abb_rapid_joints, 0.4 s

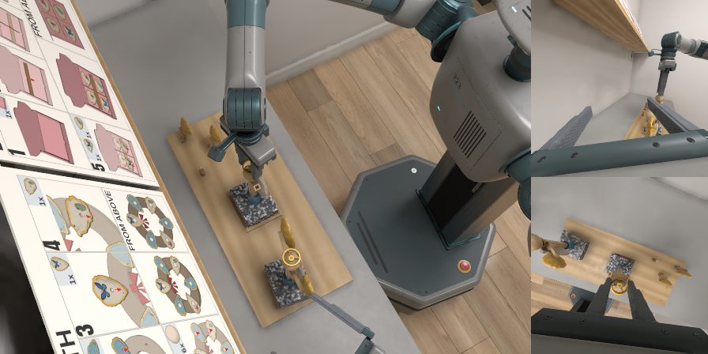R joints 113 25 -103 98 -70 84 51, 596 -86 259, 0 0 -100, 32 -95 0, 37. L joints 25 62 -16 109 -52 39 -42, 633 285 288, 53 -85 -7, -82 -53 23, 128. Torso joints 697. Base. Camera 728 412 1404, -12 -37 -92, -94 35 -1
T_ROB_R: MoveAbsJ [112.5,25.2,-102.8,97.8,-70.3,84.4,50.9], vmax, fine, tool0;
T_ROB_R: g_MoveTo 37.1;
T_ROB_L: MoveAbsJ [25.1,62.1,-16.4,108.6,-52.0,39.0,-41.8], vmax, fine, tool0;
T_ROB_L: g_MoveTo 128.0;
Set_torso [697.2];
Set_base [0.0,0.0,0.0];

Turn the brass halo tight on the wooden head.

T_ROB_R: MoveAbsJ [117.6,23.7,-110.4,97.6,-65.7,78.9,110.7], vmax, fine, tool0;
T_ROB_R: g_MoveTo 32.2;
Set_base [0.1,0.1,0.0];
